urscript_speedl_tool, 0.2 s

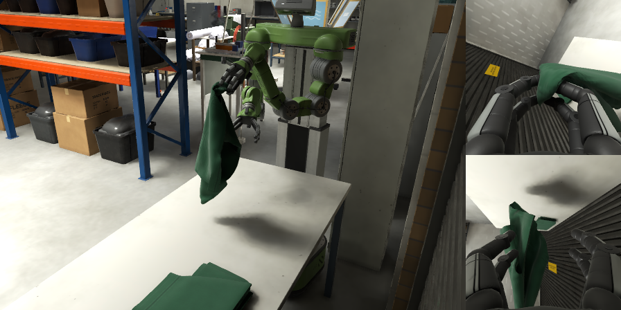R 57 630 1619, -15 58 -80, 98 0 -18, 90, tips 18 -53 147, 18 53 147, -18 53 147, -18 -53 147. L -27 345 1403, -48 37 -80, -22 83 51, 1, tips 18 10 144, 18 -7 144, -18 -9 144, -18 7 142. Base. Camera 1702, 0 41 91, 100 -1 0

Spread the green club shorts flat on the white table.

speedl(in_tool([0.000, 0.000, 0.000, 0.00, 0.00, 0.00]), a=5) # right
rq_move(74) # right
set_thumb([0.000, 0.000, 0.000]) # right
set_index([0.000, 0.000, 0.000]) # right
set_middle([0.000, 0.000, 0.000]) # right
set_ring([0.000, 0.000, 0.000]) # right
speedl(in_tool([0.000, 0.000, 0.000, 0.00, 0.00, 0.00]), a=5) # left
rq_move(255) # left
set_thumb([0.000, 0.000, 0.000]) # left
set_index([0.000, 0.000, 0.000]) # left
set_middle([0.000, 0.000, 0.000]) # left
set_ring([0.000, 0.000, 0.000]) # left
set_base([0.000, 0.000, 0.00])
